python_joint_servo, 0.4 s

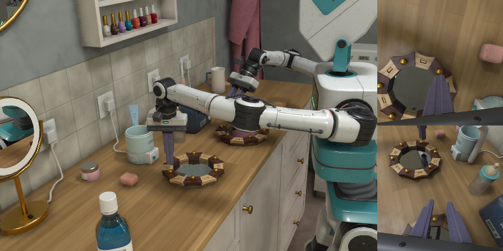R joints 89 61 -72 126 -94 67 21, 470 -130 134, 45 46 -77, 71 -70 0, 29. L joints 100 16 -96 45 -81 95 -56, 621 179 75, 0 0 -100, 100 8 0, 0. Torso joints 395. Base. Camera 276 1338 715, 21 -90 -39, -98 -21 -5
right.servo_j([1.555, 1.067, -1.253, 2.195, -1.644, 1.167, 0.374])
right.gripper.move(0.029)
left.servo_j([1.753, 0.271, -1.673, 0.778, -1.413, 1.656, -0.985])
left.gripper.move(0.000)
torso.move(0.395)
base.move(0.000, 0.000, 0.000)

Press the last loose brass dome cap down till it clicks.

right.servo_j([1.554, 1.068, -1.254, 2.196, -1.645, 1.165, 0.375])
left.servo_j([1.747, 0.214, -1.666, 0.729, -1.427, 1.661, -1.272])
